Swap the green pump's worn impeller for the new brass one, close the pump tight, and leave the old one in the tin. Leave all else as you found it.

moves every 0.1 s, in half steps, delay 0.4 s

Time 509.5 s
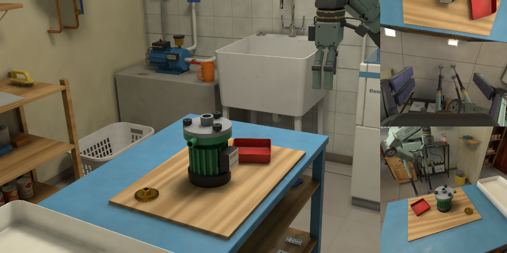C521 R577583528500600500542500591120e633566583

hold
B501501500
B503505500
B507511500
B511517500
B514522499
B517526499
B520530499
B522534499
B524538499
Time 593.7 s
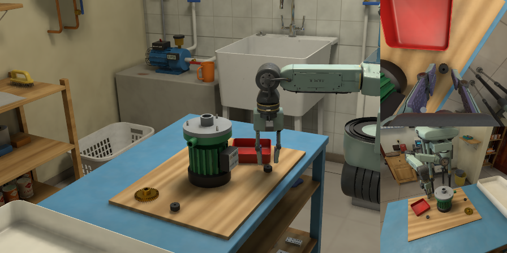C521 R548650571500600500599500489035e634595544

R460386496500528500500e438480524
R423414491500530500500e409490540
R389446487500530498500e385494544
R372478485500528498500e378490533
R374496485500524500500e386488521
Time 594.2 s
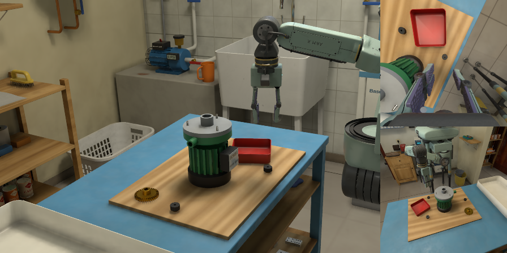C521 R546616571500600500597500478047e629583542

R381502487500522500500e395488510
R402504490500518502500e414488503
R430502493502512501500
R460500496502508501500
R483502498
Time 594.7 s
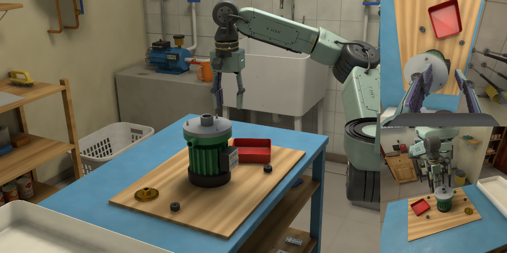C521 R517606568501600499589499455051e601580551

hold
hold
hold
R500514500
R502528500
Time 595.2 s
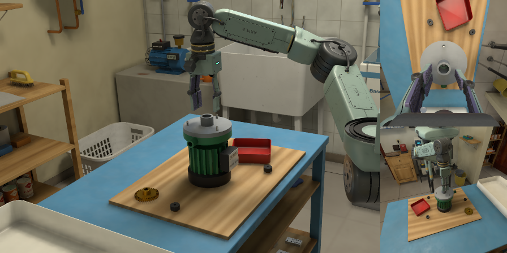C521 R504607566500600500585500447051e586577551

R502534500
R500532500
R500528500
R500524500
R500514500
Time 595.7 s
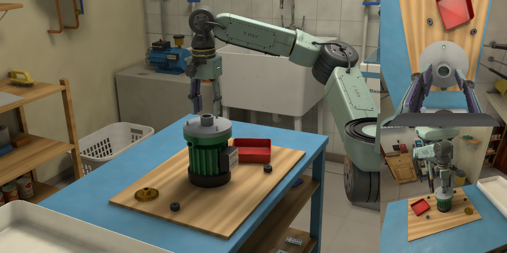C521 R504610566500600500585500447051e588579551

hold
hold
R500500500498500500460
R500500500498500500460
R500500500500500500460
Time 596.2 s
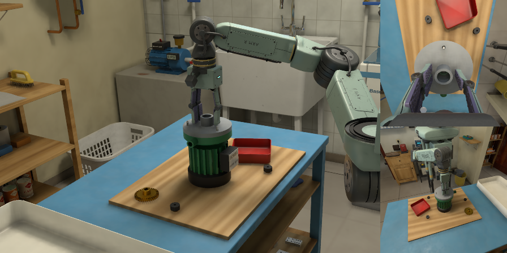C521 R504616566500600500585500447051e589582553

R500500500500500500460
R500500500500500500462
hold
hold
hold
hold
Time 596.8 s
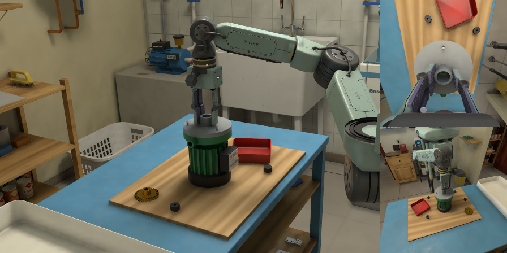C521 R504616566500600500585500447036e589582553

hold
R500484500
R500466500
R500454500
R501450496
R503458481
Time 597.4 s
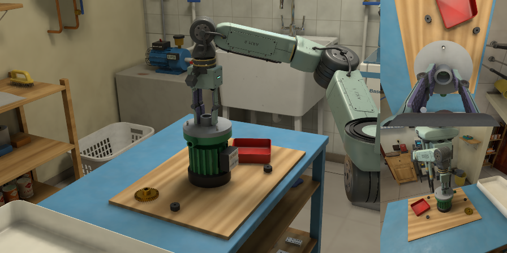C521 R504616566500600499585500447035e589582553

R508468459
R515482428
R518492402
R523498387
R523504379e513508503
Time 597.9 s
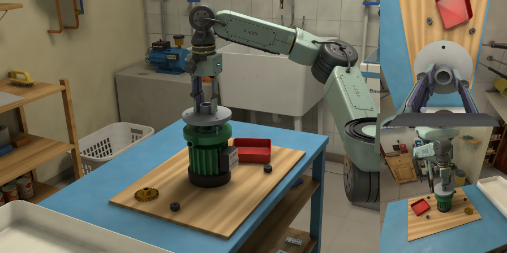C521 R504607564500600499585500447035e587578551

R522526385e507522511
R518556400
R512586433498498499500
R507610463
R503624487498500500500
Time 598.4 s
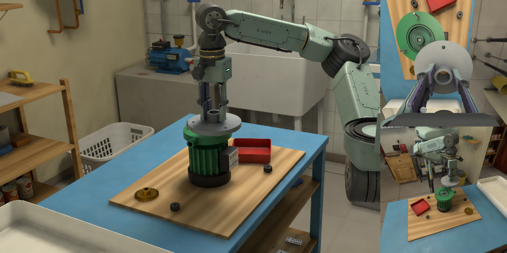C521 R509605542500600500585501447035e593575549

R501624498
R502612500
R500596500
R500570498
R500548498
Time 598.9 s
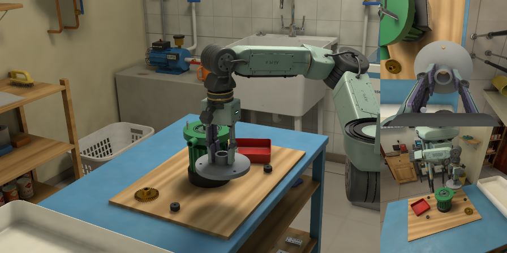C521 R512630523500600500585500448035e595585554

R500528500
R500518500
hold
hold
R500502500500500500515
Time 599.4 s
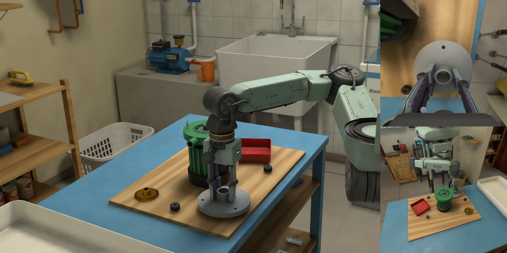C521 R512654523500600500585500448035e596596557

hold
hold
hold
hold
hold
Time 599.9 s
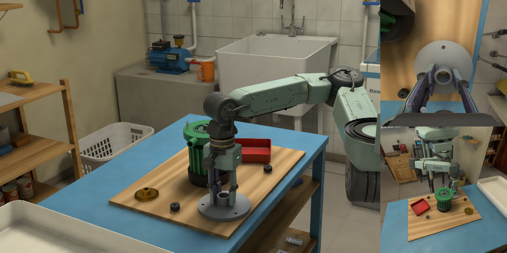C521 R512656523500600500585500448036e596597558

R500496500
R500478500
R500454500500500500491
R500426502
R500400502
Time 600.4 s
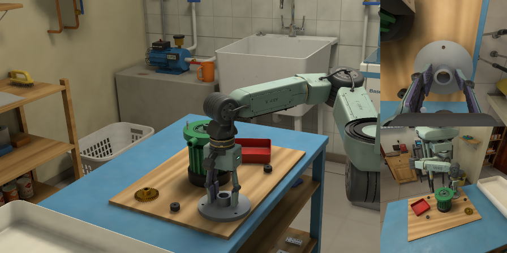C521 R512657523500600500585500448051e596597558

R500382500
R500374502
R497372513
R493382531
R488412565
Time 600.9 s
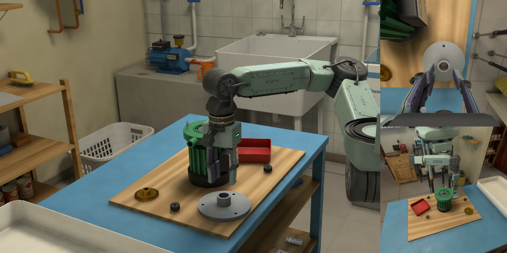C521 R512638523499600500585500448042e596591556

R480440600
R477470621e482498501
R476494624
R478502617
R480506606
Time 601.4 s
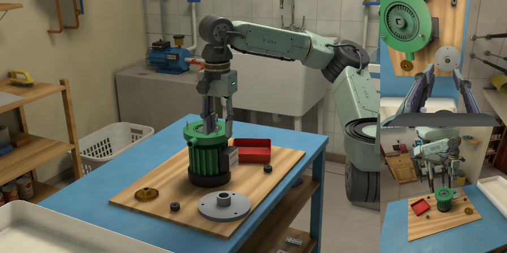C521 R511611530499600500585500448042e594579551

R486516576
R492524543
R497518519
hold
hold
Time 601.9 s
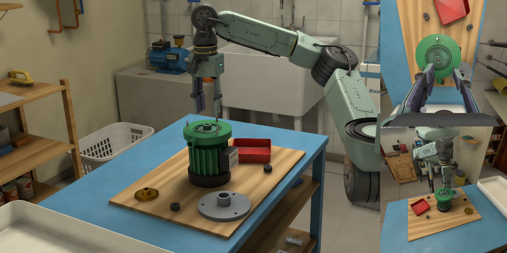C521 R504607562500600499585500448042e588581552

hold
R500518500500502500494
R500536500
R500542502
R500536500
R501532498
